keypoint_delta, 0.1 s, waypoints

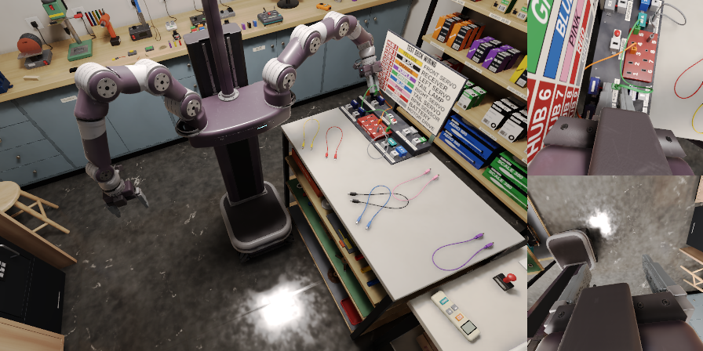R -564 856 565, 0 100 0, -93 0 -36, 94. L 478 844 1188, 25 81 -53, -93 4 -37, 15. Base. Camera 978, -6 78 63, 100 8 0

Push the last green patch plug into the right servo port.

R500500500 L509528501516500507488500497 B500500500
